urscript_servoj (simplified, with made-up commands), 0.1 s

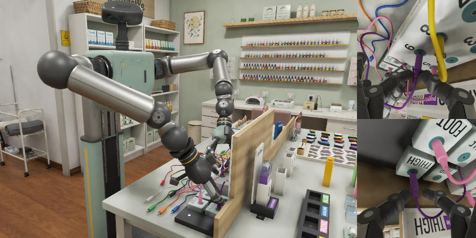R joints 99 52 -122 94 -29 4 10, 665 -245 928, 44 39 -81, -56 82 9, 17, tips 0 -18 145, 23 99 132, 0 16 147, -23 102 130. L joints 103 18 -124 92 -24 5 21, 608 -68 953, 22 -54 -81, 86 50 -10, 10, tips 0 15 144, 23 -79 145, 0 -13 146, -23 -79 145. Torso joints 765. Base. Camera 915 -890 1323, -51 83 -23, 85 53 1
right: servoj([1.7295, 0.9157, -2.1346, 1.6329, -0.5000, 0.0642, 0.1770])
right: rq_move(221)
right: set_thumb([0.000, -0.018, 0.145])
right: set_index([0.023, 0.099, 0.132])
right: set_middle([0.000, 0.016, 0.147])
right: set_ring([-0.023, 0.102, 0.130])
left: servoj([1.7919, 0.3114, -2.1555, 1.6088, -0.4200, 0.0920, 0.3580])
left: rq_move(234)
left: set_thumb([0.000, 0.015, 0.144])
left: set_index([0.023, -0.079, 0.145])
left: set_middle([0.000, -0.013, 0.146])
left: set_ring([-0.023, -0.079, 0.145])
set_torso([0.765])
set_base([0.000, 0.000, 0.0000])

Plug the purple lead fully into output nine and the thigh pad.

right: servoj([1.7300, 0.9174, -2.1343, 1.6341, -0.5004, 0.0643, 0.1764])
right: rq_move(229)
right: set_thumb([0.000, -0.014, 0.145])
right: set_index([0.023, 0.102, 0.129])
right: set_middle([0.000, 0.014, 0.147])
left: rq_move(236)
left: set_thumb([0.000, 0.013, 0.145])
left: set_index([0.023, -0.102, 0.129])
left: set_middle([0.000, -0.012, 0.147])
left: set_ring([-0.023, -0.103, 0.129])
set_base([0.000, 0.000, 0.0001])
